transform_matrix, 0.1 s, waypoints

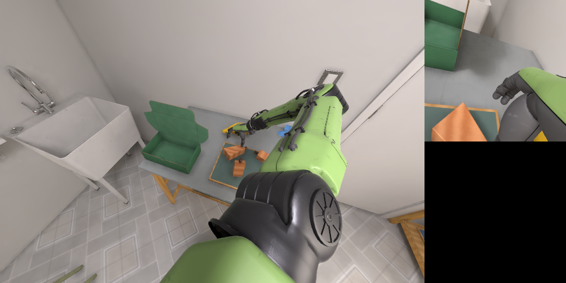R 367 -569 120, 1 16 -99, 100 -7 0, 86, tips 15 -4 124, 24 97 126, 6 97 126, -10 40 66. Base. Head -49 49. Camera 102 -59 747, 44 -50 -75, -75 -66 0
matrix: 0.065 0.998 0.010 0.367 0.984 -0.065 0.164 -0.569 0.164 0.000 -0.986 0.120; gripper: 0.086; thumb: 0.015 -0.004 0.124; index: 0.024 0.097 0.126; middle: 0.006 0.097 0.126; ring: -0.010 0.040 0.066
base: 0.000 0.000 0.000
head: -0.850 0.850

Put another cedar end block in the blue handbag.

matrix: 0.212 0.973 0.088 0.342 0.892 -0.230 0.390 -0.572 0.400 -0.004 -0.917 0.120; gripper: 0.085; thumb: 0.015 -0.003 0.124; ring: -0.010 0.041 0.065
base: 0.000 0.000 -0.001
head: -0.847 0.851
